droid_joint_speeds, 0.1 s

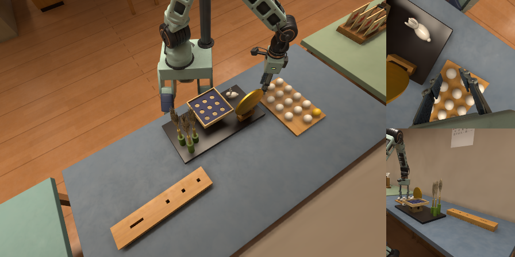R joints -37 26 38 113 -21 49 6, 197 402 74, 0 -1 -100, -98 18 0, 52. Torso joints 276. Base. Camera 793 139 772, -47 -8 -88, -2 100 -8

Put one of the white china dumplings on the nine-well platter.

[-0.05, 0.09, -0.05, -0.01, -0.07, -0.06, 0.04, 0.62, -0.001, 0.000, 0.000, 0.00]
